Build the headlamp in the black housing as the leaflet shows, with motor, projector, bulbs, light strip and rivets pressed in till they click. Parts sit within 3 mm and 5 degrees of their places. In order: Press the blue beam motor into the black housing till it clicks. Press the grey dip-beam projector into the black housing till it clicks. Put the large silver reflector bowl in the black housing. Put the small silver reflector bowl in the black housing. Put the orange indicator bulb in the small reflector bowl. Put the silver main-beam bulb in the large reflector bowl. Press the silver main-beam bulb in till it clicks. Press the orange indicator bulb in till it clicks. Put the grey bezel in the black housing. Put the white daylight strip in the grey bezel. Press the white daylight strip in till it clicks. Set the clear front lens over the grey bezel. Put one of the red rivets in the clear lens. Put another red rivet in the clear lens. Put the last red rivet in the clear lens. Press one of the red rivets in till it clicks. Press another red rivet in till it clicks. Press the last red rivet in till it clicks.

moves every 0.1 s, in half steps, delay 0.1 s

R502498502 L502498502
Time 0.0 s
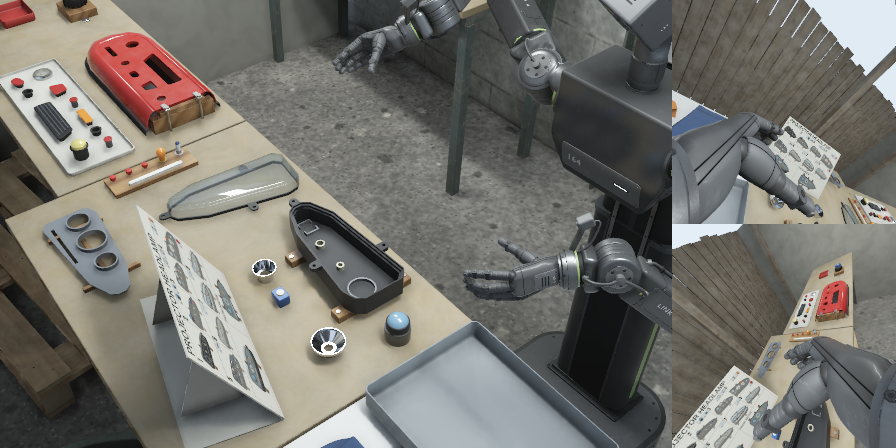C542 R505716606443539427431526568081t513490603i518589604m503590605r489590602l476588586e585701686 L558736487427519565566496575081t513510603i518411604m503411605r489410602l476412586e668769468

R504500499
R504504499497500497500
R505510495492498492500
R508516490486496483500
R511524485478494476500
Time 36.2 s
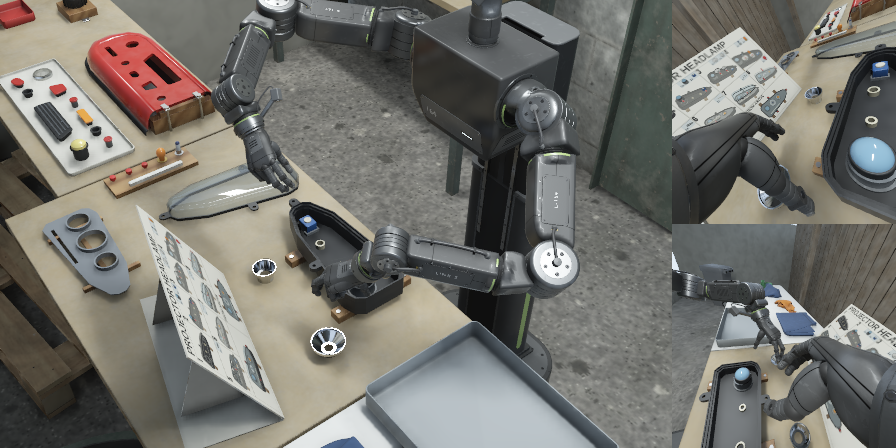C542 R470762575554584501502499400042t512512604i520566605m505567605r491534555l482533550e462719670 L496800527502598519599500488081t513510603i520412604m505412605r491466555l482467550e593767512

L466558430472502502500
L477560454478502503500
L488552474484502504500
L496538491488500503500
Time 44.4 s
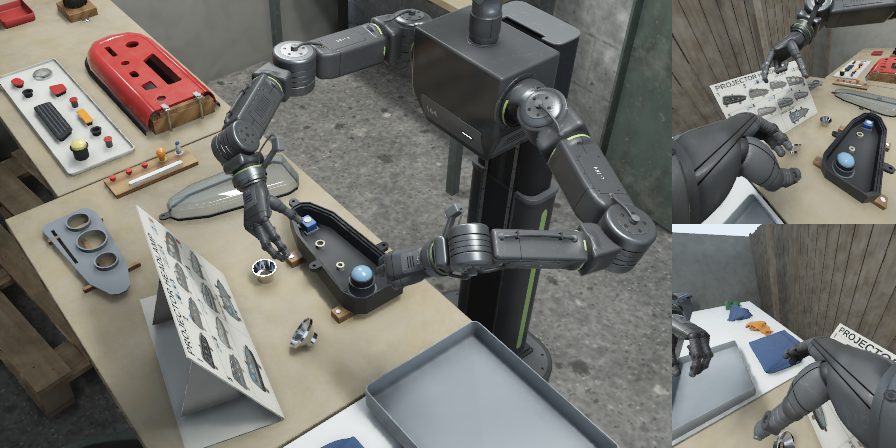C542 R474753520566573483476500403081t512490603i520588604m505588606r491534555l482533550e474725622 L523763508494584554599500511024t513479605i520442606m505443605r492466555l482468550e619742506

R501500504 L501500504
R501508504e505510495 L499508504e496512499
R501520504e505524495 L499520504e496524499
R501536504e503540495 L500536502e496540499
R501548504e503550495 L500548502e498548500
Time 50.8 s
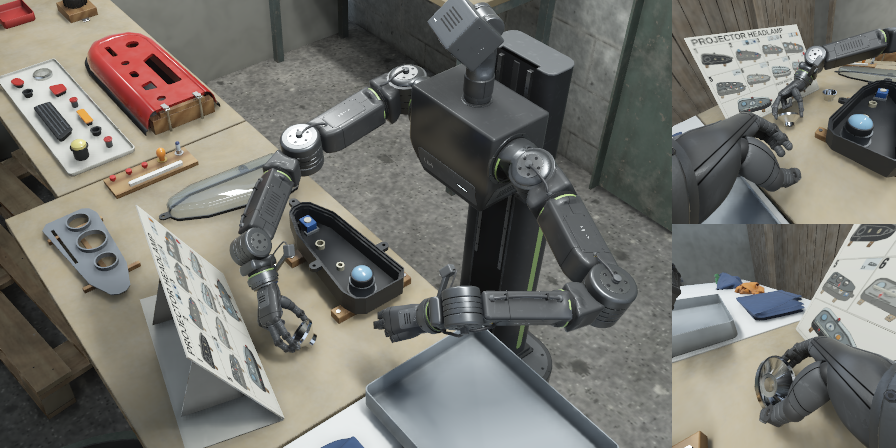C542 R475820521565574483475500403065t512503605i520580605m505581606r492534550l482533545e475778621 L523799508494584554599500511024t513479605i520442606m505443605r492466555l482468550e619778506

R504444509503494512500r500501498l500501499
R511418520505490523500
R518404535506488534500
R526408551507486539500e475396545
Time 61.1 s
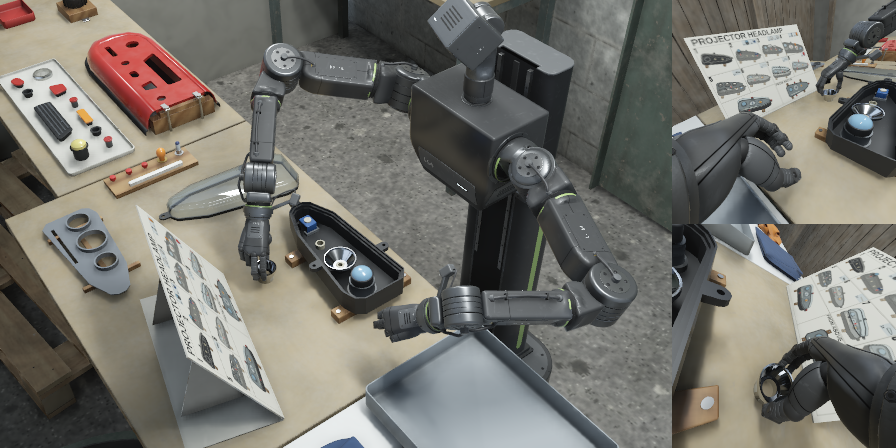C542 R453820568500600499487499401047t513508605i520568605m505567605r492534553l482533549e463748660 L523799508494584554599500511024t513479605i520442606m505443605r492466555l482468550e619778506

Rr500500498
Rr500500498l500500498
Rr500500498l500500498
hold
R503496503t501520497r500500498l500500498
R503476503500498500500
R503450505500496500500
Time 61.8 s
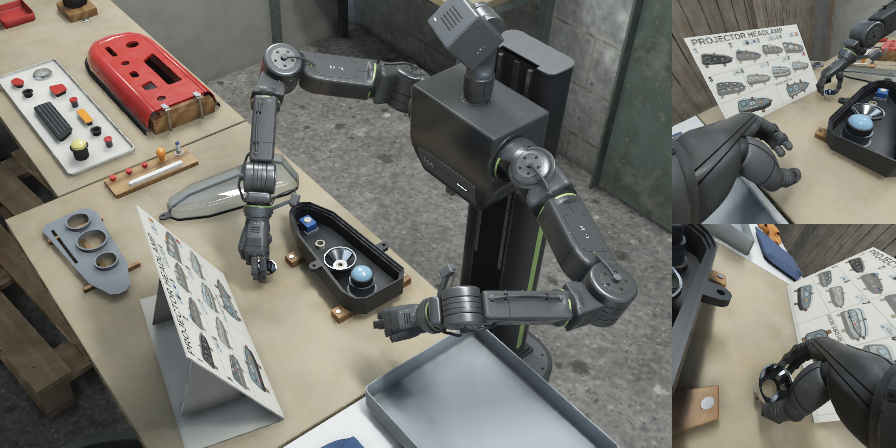C542 R453820568500600499487499401046t513508605i520567606m505566605r492534550l482533545e463748660 L523799508494584554599500511024t513479605i520442606m505443605r492466555l482468550e619778506

R510422510500494500500r500501498l500501499
R524404517500490500500e511466528
R545404529500486500500e513462538
R565416541500484500500e515464548
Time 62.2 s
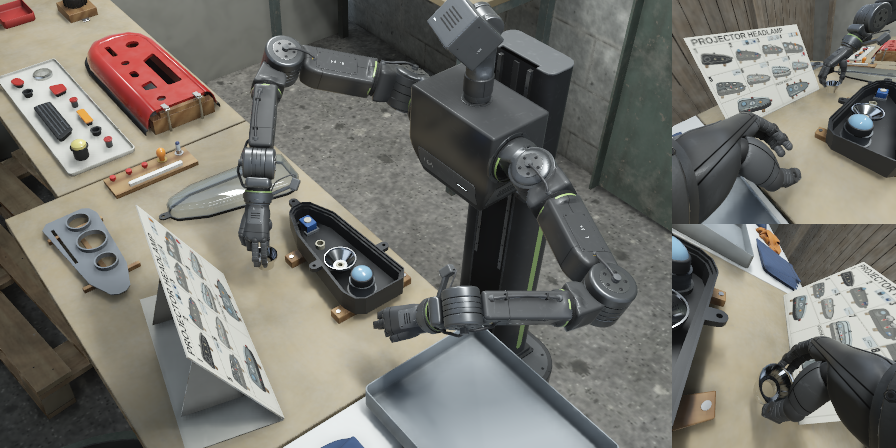C542 R454808569500600499490499401046t513508605i520568606m505566605r492534548l482534544e464744664 L523799508494584554599500511024t513479605i520442606m505443605r492466555l482468550e619778506

R583440551500482500500e514472554
R595464556500482500500r499501499l500501499e514480554
R600490559502482498500e512490553
R597510558502484498500e510496543
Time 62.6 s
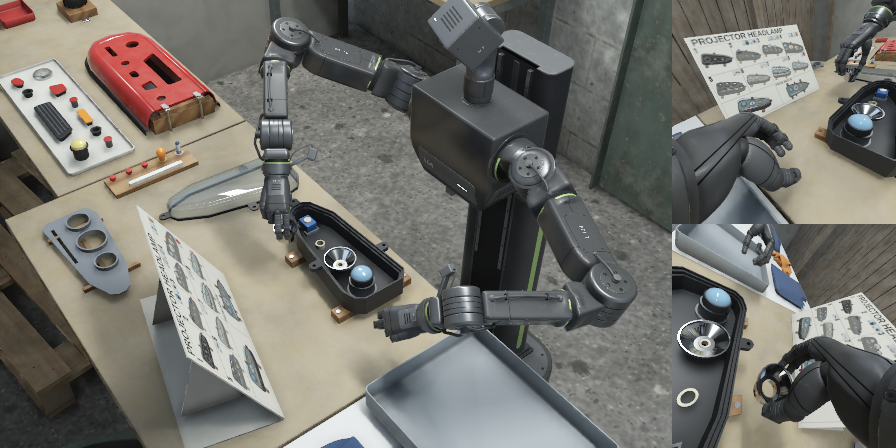C542 R468796577499600499500499400046t513508605i520568606m505566605r492535547l482534543e467738674 L523799508494584554599500511024t513479605i520442606m505443605r492466555l482468550e619778506

R579532548502486498500 L500498502
R557548534500490498500
R533556519
R514552509
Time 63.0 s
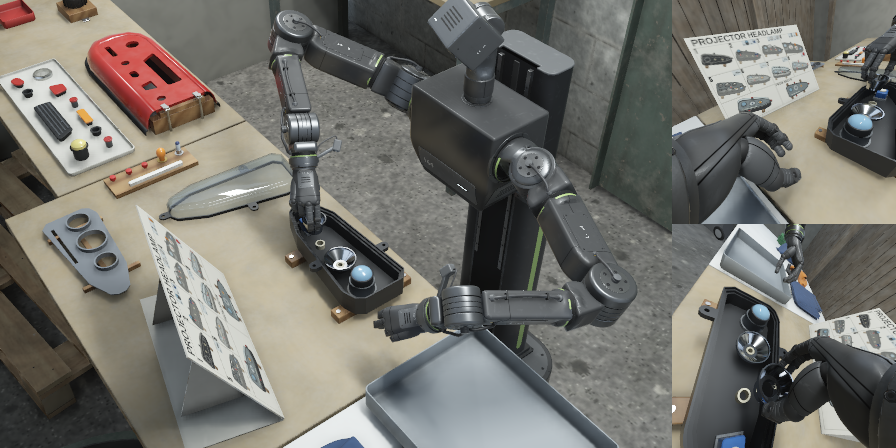C542 R482800585500600499509499400046t513508605i520568606m505566605r491535547l482535543e468739681 L523799509494584554599500511024t513479605i520442606m505443605r492466555l482468550e619778506

R505540505502498500500
R503528503
R502516502
hold
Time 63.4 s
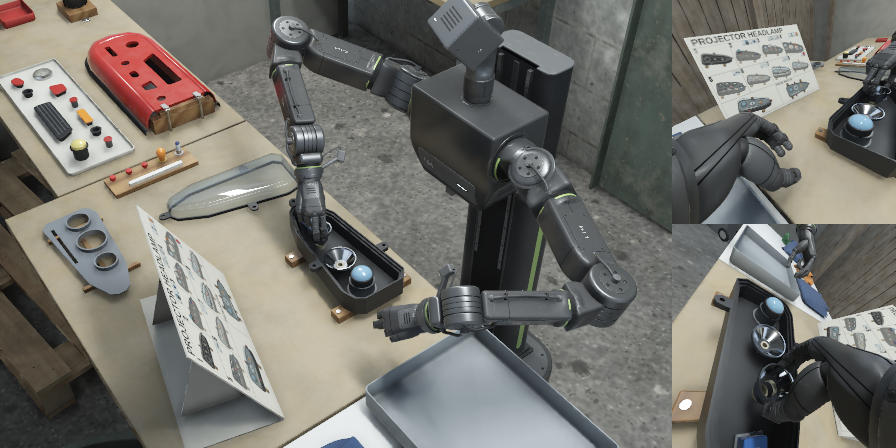C542 R484808586500600499510499401046t513508605i520568606m505566605r491535547l482535543e466742679 L523799508494584554599500511024t513479605i520442606m505443605r492466555l482468550e619778506

R500504502
hold
hold
hold
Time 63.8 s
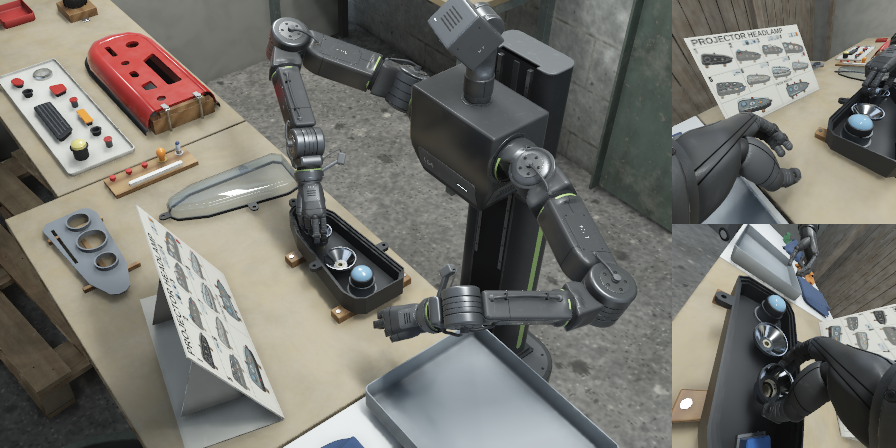C542 R484810586501600500510500401046t513508605i520568606m505566605r491535547l482535543e466742679 L523799508494584554599500511024t513479605i520442606m505443605r492466555l482468550e619778506

hold
R500500500499500496500
R498502500499500494500
R498504500499500494500
R500506502
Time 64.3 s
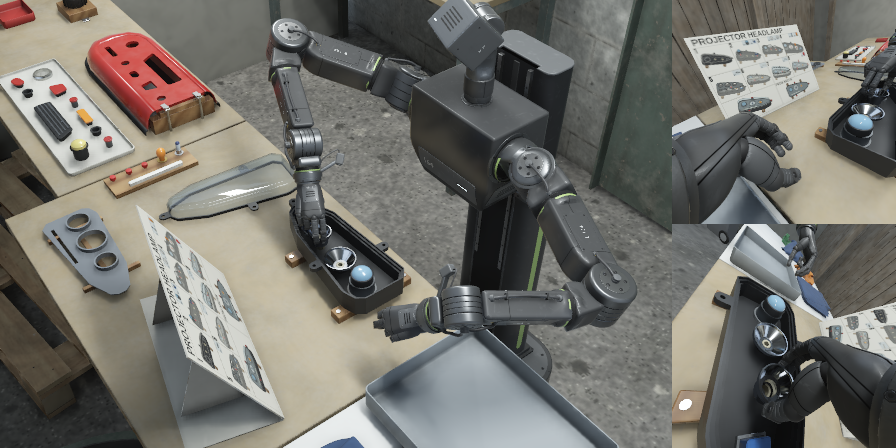C542 R483810586503600499510499401046t513508605i520568606m505566605r491535547l482535543e466743679 L523799508494584554599500511024t513479605i520442606m505443605r492466555l482468550e619778506

R502506502
R502508502e499496496
R500508502
R500510502
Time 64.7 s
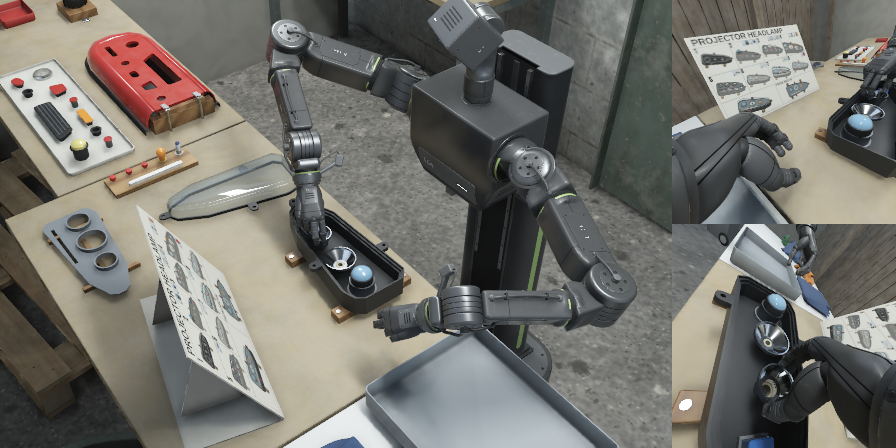C542 R484811586504600499510499401046t513508605i520568606m505566605r491535547l482535543e466744679 L523799509494584554599500511024t513479605i520442606m505443605r492466555l482468550e619778506

R500508502
R502510502e495514497
R502508502e494520499
R500508502e494522501
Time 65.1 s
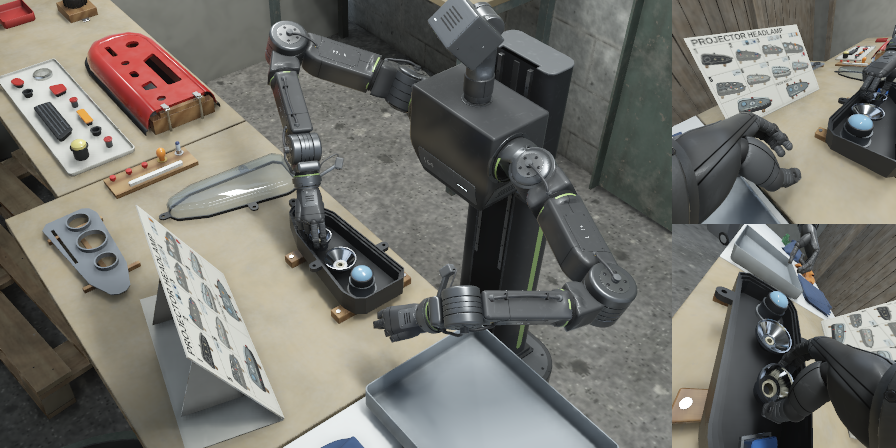C542 R484813586504600499510499401046t513508605i520568606m505566605r491535547l482535543e465744678 L523799508494584554599500511024t513479605i520442606m505443605r492466555l482468550e619778506

Re496516501
R500502502
hold
hold
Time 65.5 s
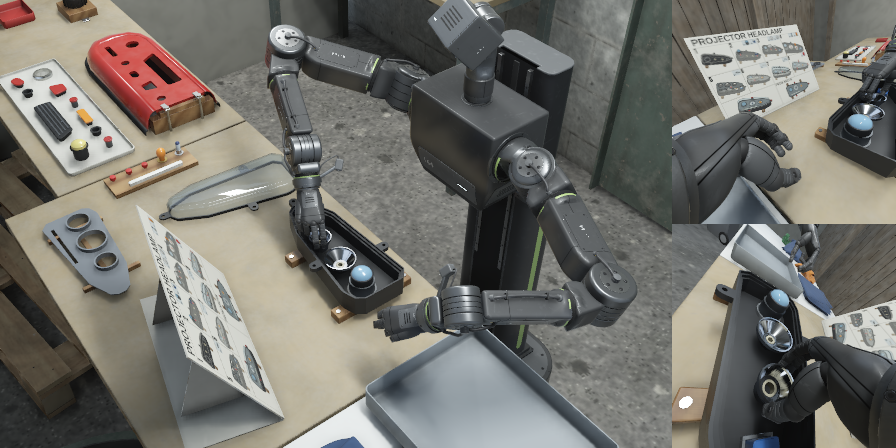C542 R483814586504600499510499401046t513508605i520568606m505566605r491535547l482535543e465747679 L523799508494584554599500511024t513479605i520442606m505443605r492466555l482468550e619778506

Rt500515499i499492499m500494499r500501500
Rt500505500i500497500m500498500
Rt500499500i500501500m500501500r500499500
Rt500499500i500502500m500501500r500499500
Rt500499500i500502500m500502500
Rt500498500i500503500m500502500
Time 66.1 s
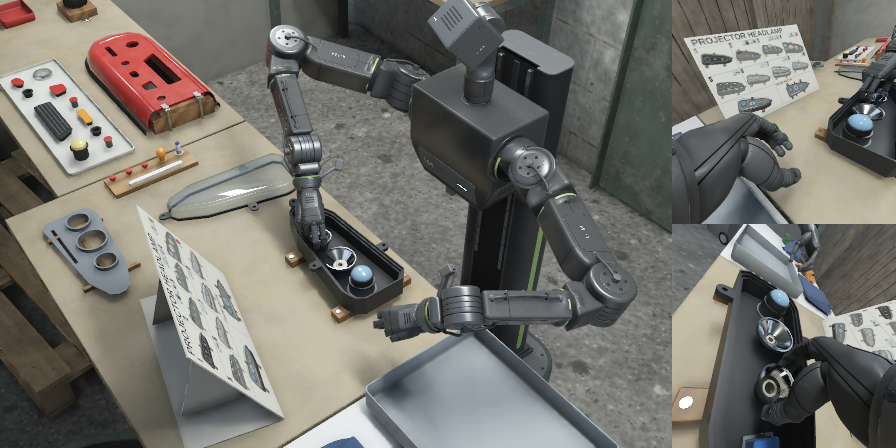C542 R483814586504600499510499401050t512506605i520569606m505568605r491535547l482535543e465747679 L523799508494584554599500511024t513479605i520442606m505443605r492466555l482468550e619778506

Rt500495500i500506500m500507500r500500501l500500501
Ri500506500m500507500r500499503
Rt500498500r500501504l500499503
Rr500499505l501498505
hold
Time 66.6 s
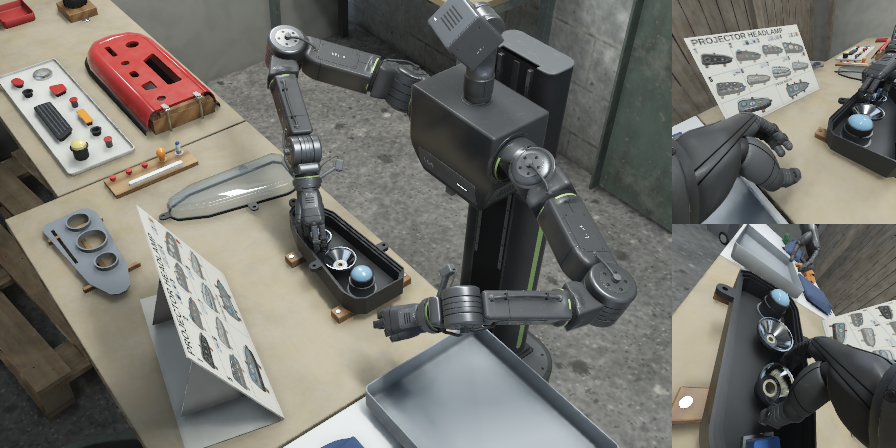C542 R483814586504600499510499401061t512502605i520575606m505575605r491534549l481535544e464747679 L523799508494584554599500511024t513479605i520442606m505443605r492466555l482468550e619778506

R501498504r500500502l500500502
R501496506r500500502l500500501
R501476506l500500501
R497454507t500502500i500499500m500497500r500500503l501499502
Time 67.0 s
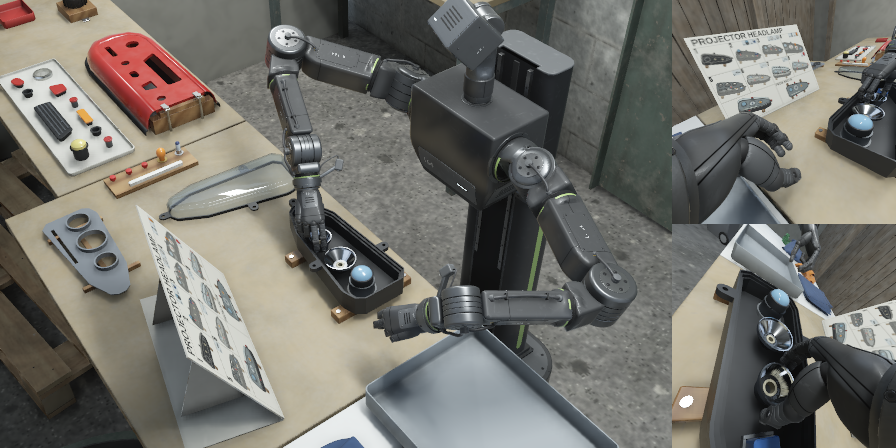C542 R483814586504600499510499401061t512502605i520576606m505576605r491534553l482533548e465747679 L523799508494584554599500511024t513479605i520442606m505443605r492466555l482468550e619778506

R484438518502506498500t500508500i500493500m500495500r500500502
R464436533501512494500t500511500i500490500
R439448555501520485500t500504500m500495500
R416462572499524478500t500503500i500496500m500495500e523530585
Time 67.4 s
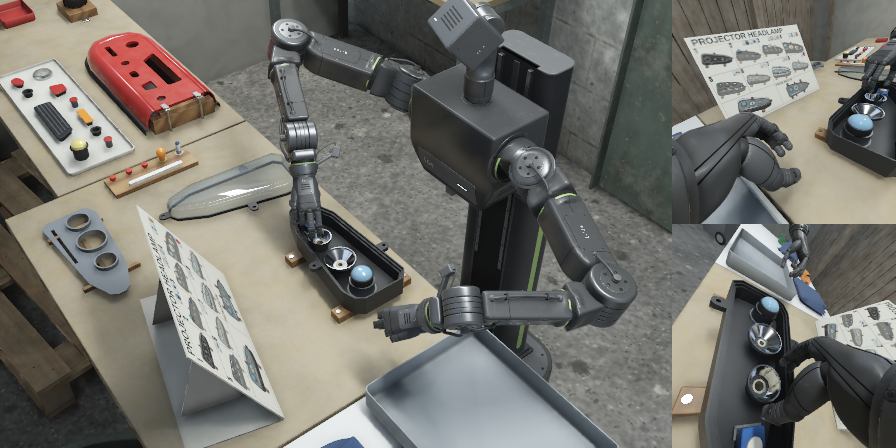C542 R481805589505600499507499400050t512508605i520570606m505572605r492534556l482532550e466745685 L523799508494584554599500511024t513479605i520442606m505443605r492466555l482468550e619778506

R408476581499528469500t500502500i500498500m500495500e524538581
R407484579498528466500t500505500i499497500m500499500r500500499e524538568
R411490576496528464500t500501500i500499500m500498500r500499500e523534554
R414494573496528464500t500503500i500498500m500497500r500500499
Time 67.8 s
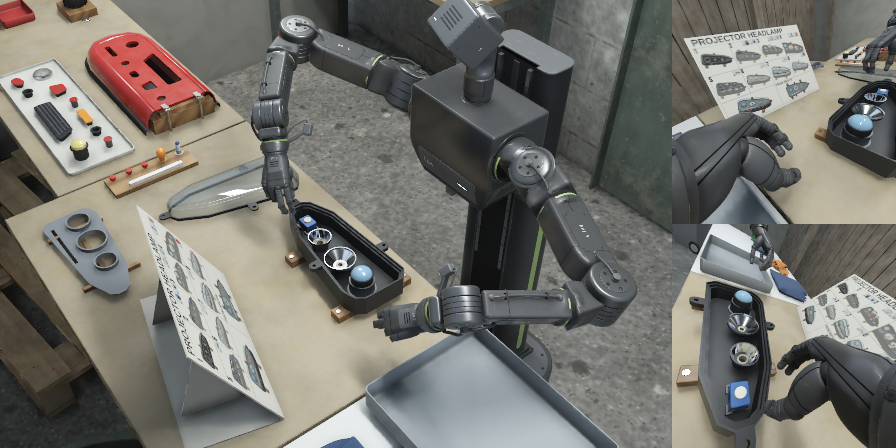C542 R465799602521598496491498400042t512512605i520565606m505567605r492534555l482532550e471751699 L523799509494584554599500511024t513479605i520442606m505443605r492466555l482468550e619778506

R416496572494528466500t501500500i500501500m500499500r500500501
R416498572492530467500t501500500
R413500577491532471500t500499500
R408500581490534474500
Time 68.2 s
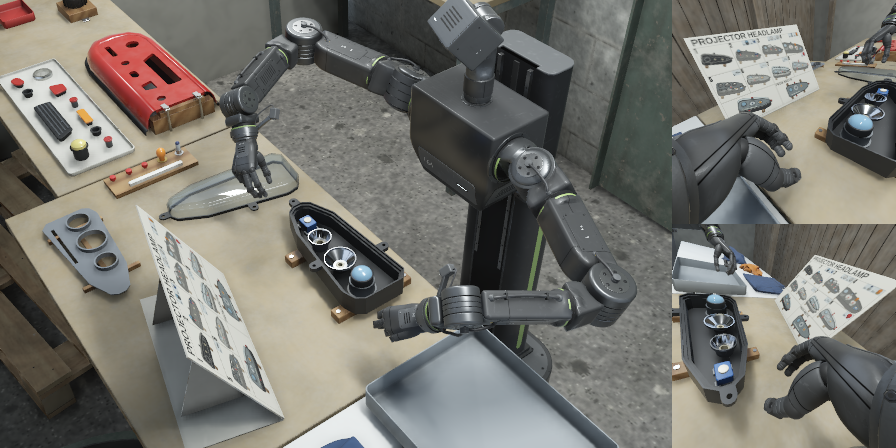C542 R450798614541590487473499404039t513513605i520565606m505565605r492534556l482532550e474757707 L523799509494584554599500511024t513479605i520442606m505443605r492466555l482468550e619778506

R405502585492538481500
R403502588495540489500
R405502587500540498500
R405504587505540505500e511502512
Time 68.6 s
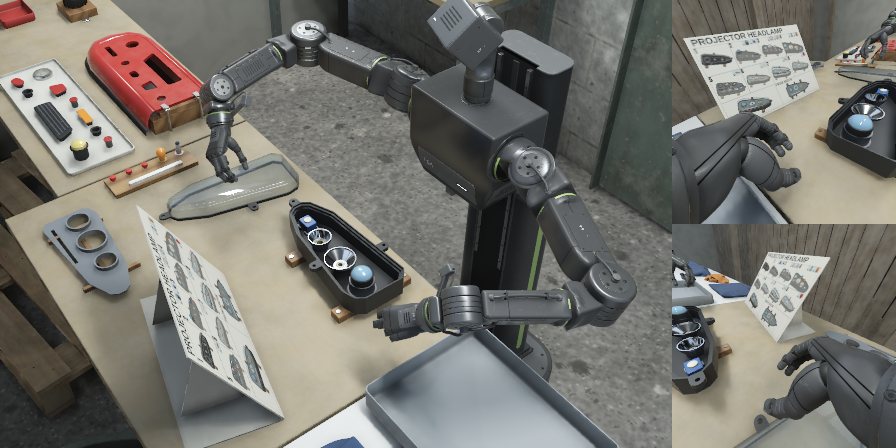C542 R433798628548583472452499413040t513513605i520565606m505566605r492534556l482532550e477761711 L523799509494584554599500511024t513479605i520442606m505443605r492466555l482468550e619778506

R408504582511538514500e508496508
R413504577519536520500e505494505
R420504572524534523500e502492502
R423504567526532525500
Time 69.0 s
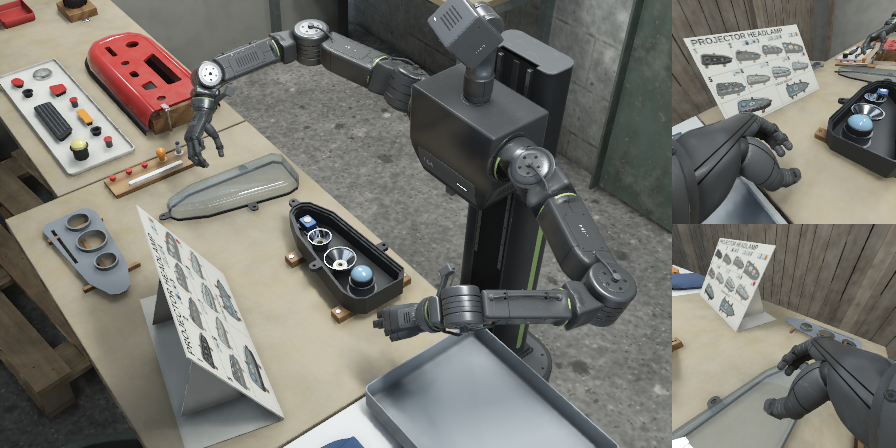C542 R416799643536587466432500426040t513513605i520565606m505566605r492534556l482532550e479761713 L523799509494584554599500511024t513479605i520442606m505443605r492466555l482468550e619778506

R426506564528530524500
R426508562530530524500
R424510562532528523500
R422512563534528523500
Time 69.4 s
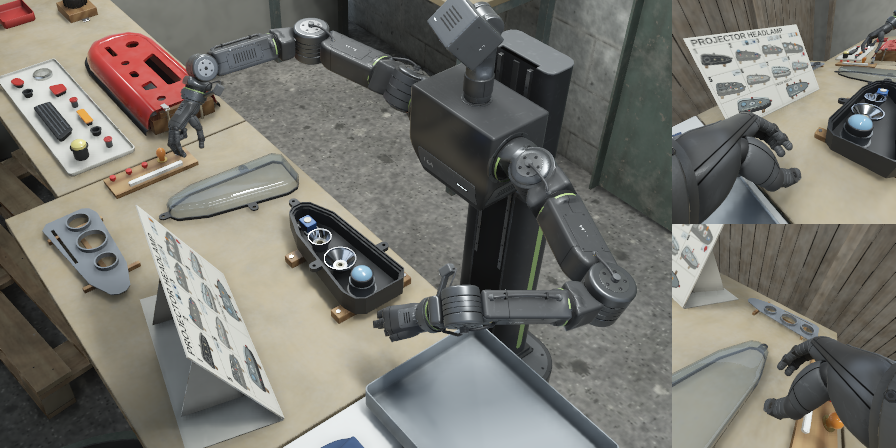C542 R401801656518595475420500441040t513513605i520565606m505566605r492534556l482532550e478760713 L523799509494584554599500511024t513479605i520442606m505443605r492466555l482468550e619778506

R417518566533528519500
R417526568530528516500
R427532560523522513500
R443534546516518509500
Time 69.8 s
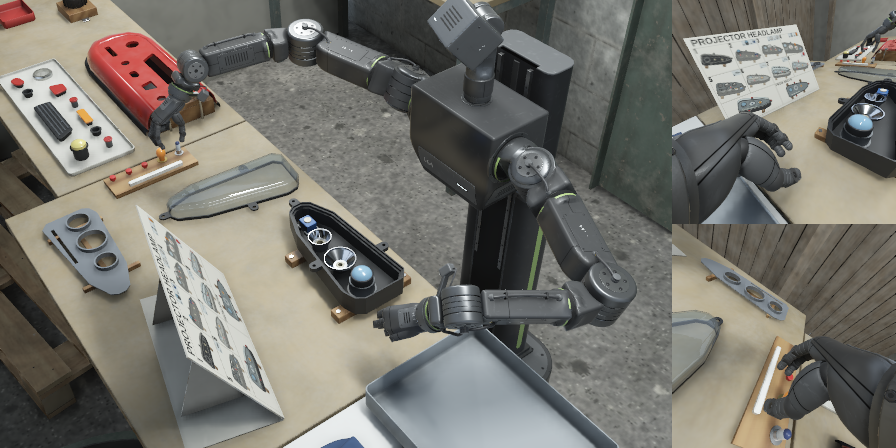C542 R386805668505600492410501456040t513513605i520565606m505566605r492534556l482532550e474759707 L523799509494584554599500511024t513479605i520442606m505443605r492466555l482468550e619778506

R465528528510512506500
R480520513
R493514504503504503500e493498487
R498508500
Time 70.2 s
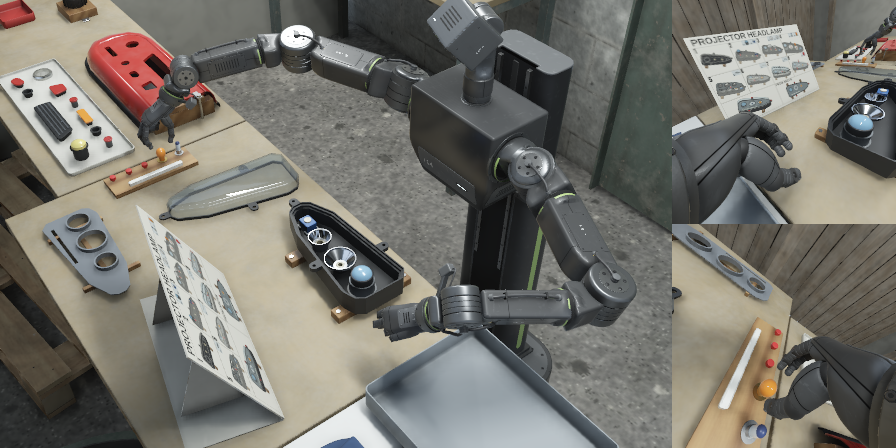C542 R378811675501600499407501463040t513513605i520565606m505566605r492534556l482532550e471760702 L523799509494584554599500511024t513479605i520442606m505443605r492466555l482468550e619778506

hold
hold
hold
hold
hold
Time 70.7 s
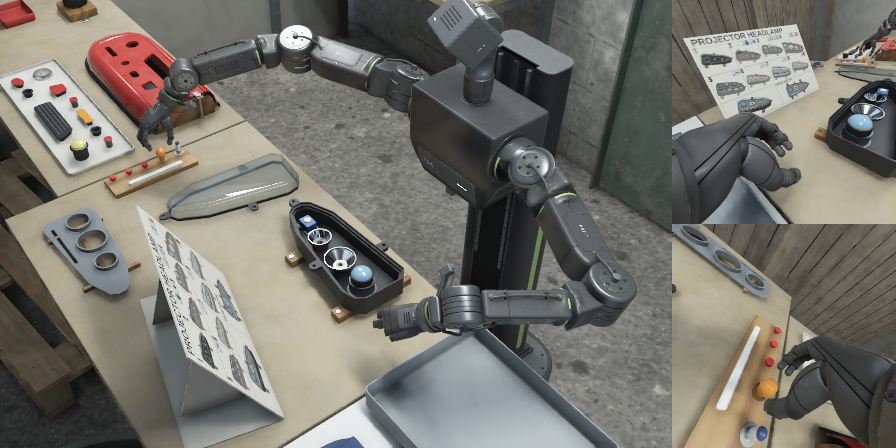C542 R377812675500600499407500464040t513513605i520565606m505566605r492534556l482532550e470759701 L523799509494584554599500511024t513479605i520442606m505443605r492466555l482468550e619778506

hold
R504498499
hold
R504498499
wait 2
R504510499500500502500
R503522497
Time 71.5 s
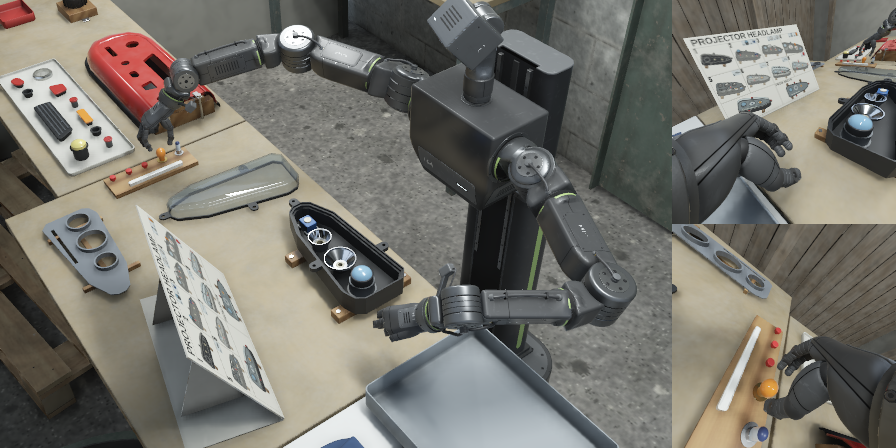C542 R377812675500600499407500464040t513513605i520565606m505566605r492534556l482532550e471759701 L523799509494584554599500511024t513479605i520442606m505443605r492466555l482468550e619778506

R504526499
R502520500t500503500i500496500m500497500
R502512500t500506500i500494500m500495500
R502506500
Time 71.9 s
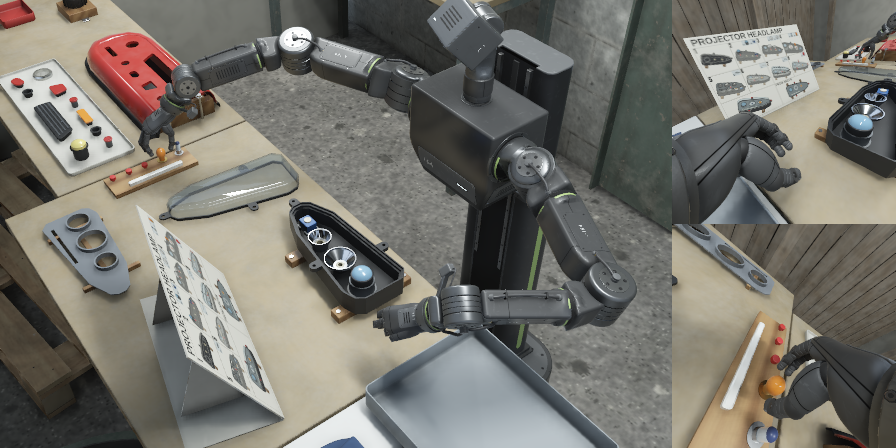C542 R377816674499600499407499464038t513514605i520564606m505565605r492534556l482532550e470761702 L523799509494584554599500511024t513479605i520442606m505443605r492466555l482468550e619778506

Rt500505500i500494500m500495500
Rt500505500i500494500m500495500
Rt500505500i500494500m500495500
Rt500505500i500493500m500495500
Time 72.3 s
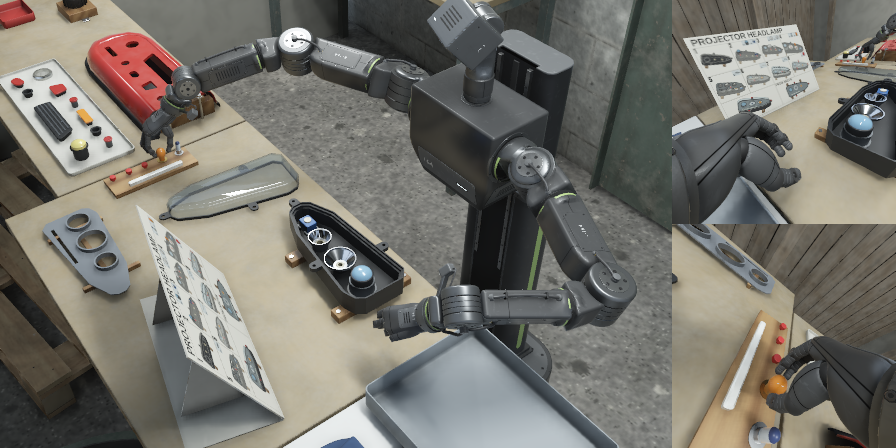C542 R377817674499600499407499464025t513520605i520556606m505558605r492534556l482532550e470761701 L523799509494584554599500511024t513479605i520442606m505443605r492466555l482468550e619778506

Rt500505500i500493500m500495500
Rt500500499i500498500m500495500
Rt500503499i500496499m500499500
Rt501508498i499495498m500498499r500500499
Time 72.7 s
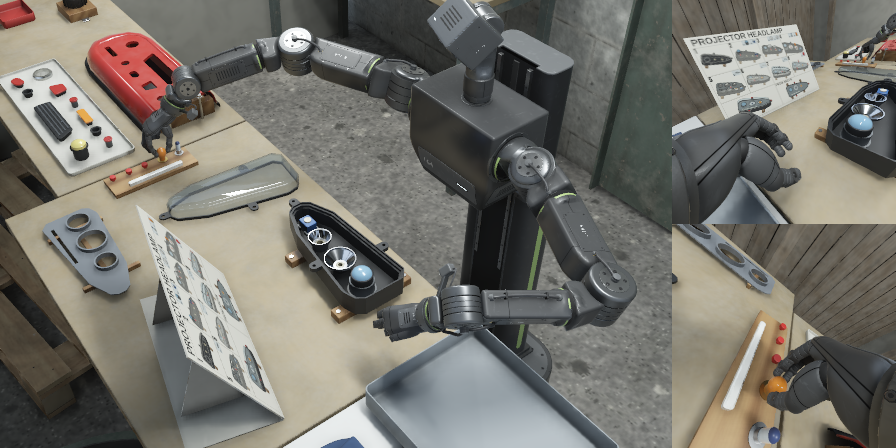C542 R377817674499600499407499464020t512521605i520553606m505554606r492534556l482532550e470761701 L523799509494584554599500511024t513479605i520442606m505443605r492466555l482468550e619778506

Rt501514497i499493498m500497498r500500497l500500498
Rt501512497i499494498
Rl501500498
Rr500500498l501500498
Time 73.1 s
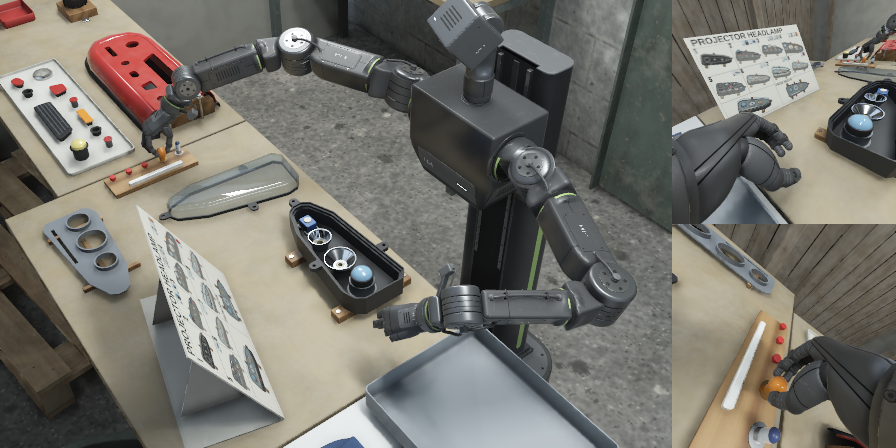C542 R377817674499600499407499464018t512523604i521552606m505554605r492534553l482533548e470761701 L523799509494584554599500511024t513479605i520442606m505443605r492466555l482468550e619778506

Ri498493498r500500498
Rt502511498r500500498l500500498
Rm500496499r500500498l500500498
Rm500495498r500500498
R502488500t502512497r500500498l500501498
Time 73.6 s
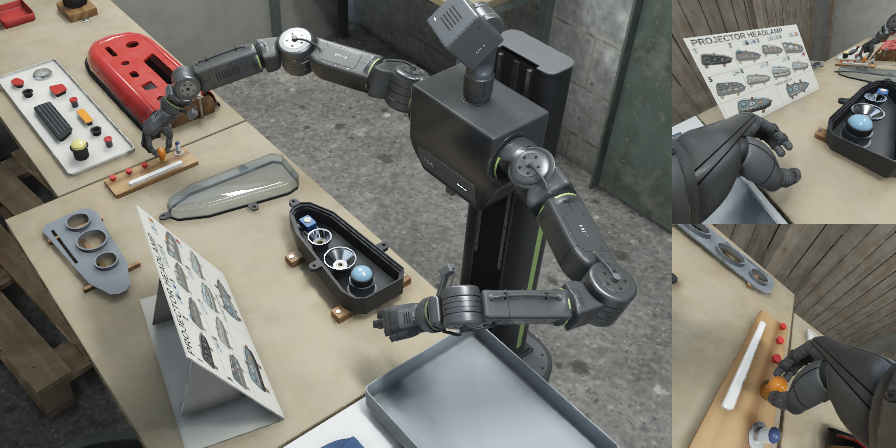C542 R377817674499600499407499464018t512523605i520552606m505554605r492533551l483533546e470761701 L523799509494584554599500511024t513479605i520442606m505443605r492466555l482468550e619778506

R504476499i499492498r500500498
R511464493500496502500r500501498
R525456484500490502500l500501499
R549454462500482500500
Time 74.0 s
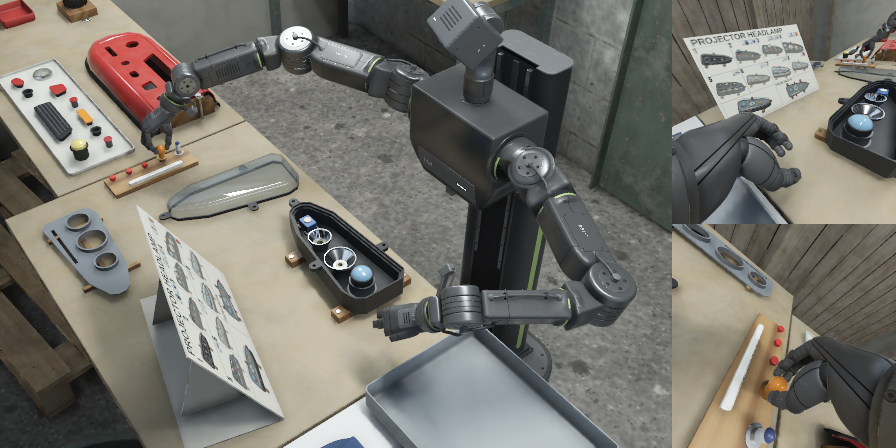C542 R378814674499600500407499464018t512523605i520552606m505554605r492534549l482533544e471760702 L523799509494584554599500511024t513479605i520442606m505443605r492466555l482468550e619778506

R571454443500476500500
R588458429500470500500t502514496i498492497r500501499l500501499
R597462422500468500500
R600466418500464498500
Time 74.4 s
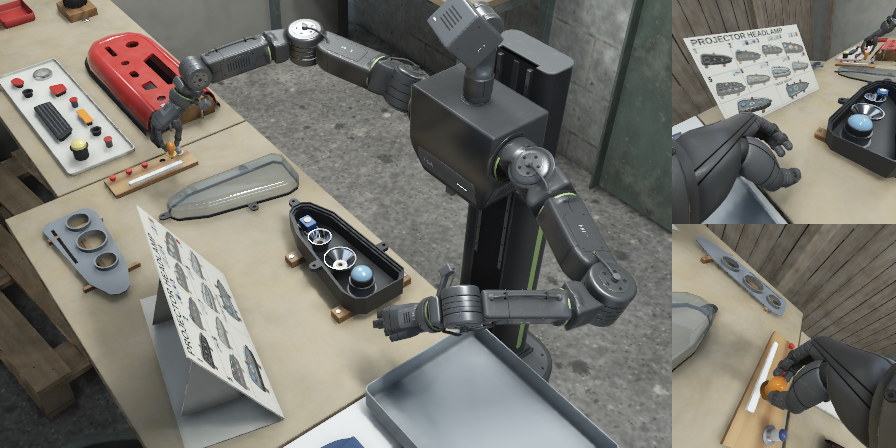C542 R388806665498600500412499452018t512523605i520552606m505554605r492534548l482534543e476759710 L523799509494584554599500511024t513479605i520442606m505443605r492466555l482468550e619778506

R602470417500460498500i499491497m500495498r499501499
R602474417500458498500
R604476417498458498500
R604478417498456498500
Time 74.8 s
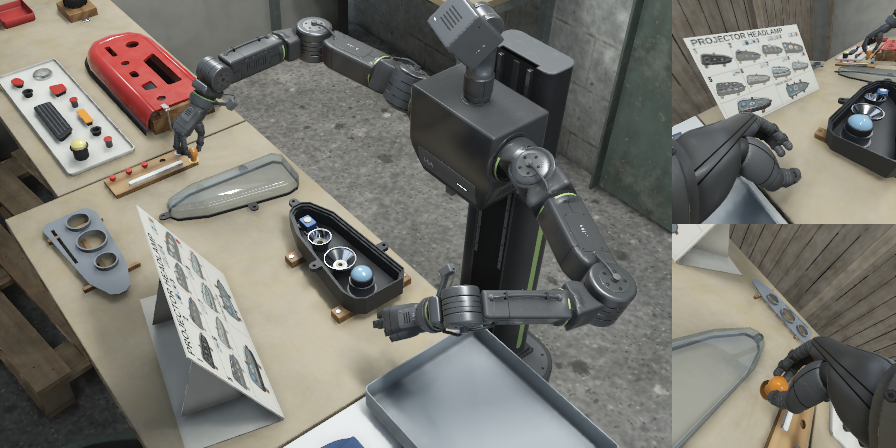C542 R406801651498600500426499433018t512523605i521552606m505554605r491536547l482535542e480761715 L523799509494584554599500511024t513479605i520442606m505443605r492466555l482468550e619778506

R604480415500454498500
R604482415500454498500
R604484415500454498500
R604484415500454498500e485478479
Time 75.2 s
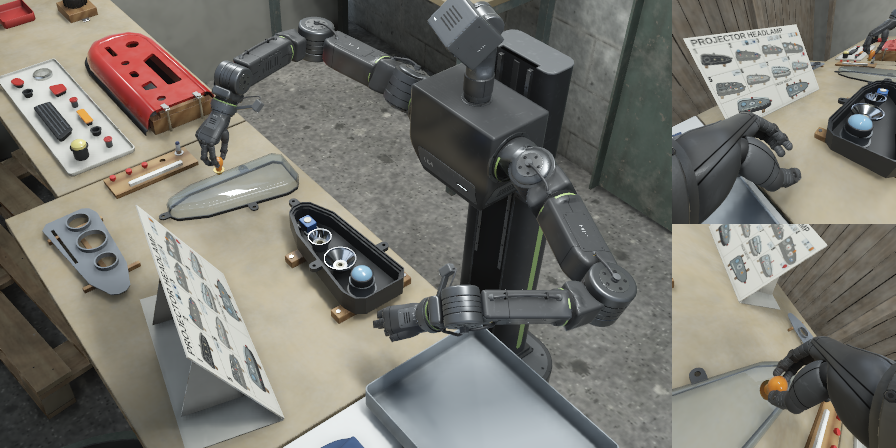C542 R424797636498600500447499416017t512523605i521552606m505554605r491536547l482535542e481761716 L523799509494584554599500511024t513479605i520442606m505443605r492466555l482468550e619778506

R604486415500452498500
R604486417500454498500
R604488417500454498500
R604490417500456498500
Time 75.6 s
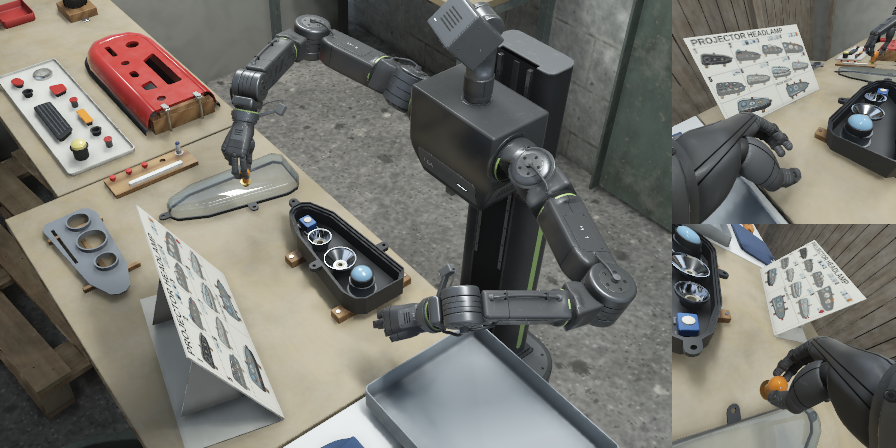C542 R442795621498600500472499404017t512523605i521552606m505554605r491536547l482535542e478757712 L523799509494584554599500511024t513479605i520442606m505443605r492466555l482468550e619778506

R604492415500456498500e469464444
R604496415500458498500e467464436
R604498415500460498500e467462427
R604504415500464498500e467466419
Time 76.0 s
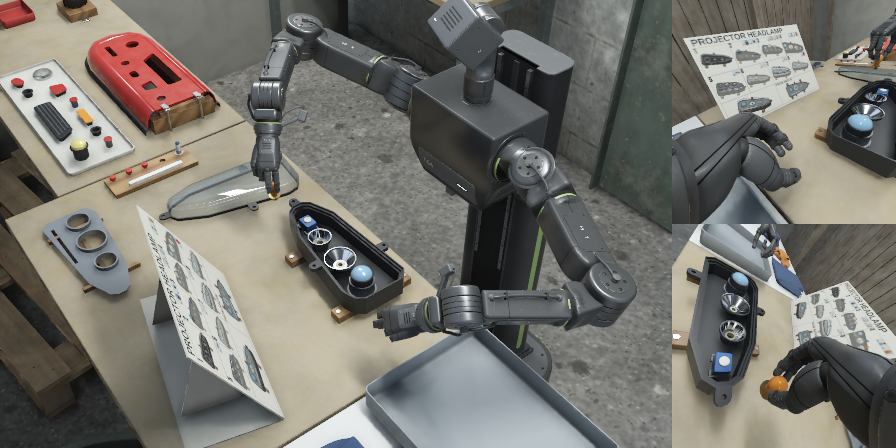C542 R460793606499600500499500400017t512523605i521552606m505554605r491536547l482535542e472751702 L523799509494584554599500511024t513479605i520442606m505443605r492466555l482468550e619778506

R604510417500466498500t503513496e470470413
R592524426500470498500e474478412
R576538440498474498500
R549552462498484498500
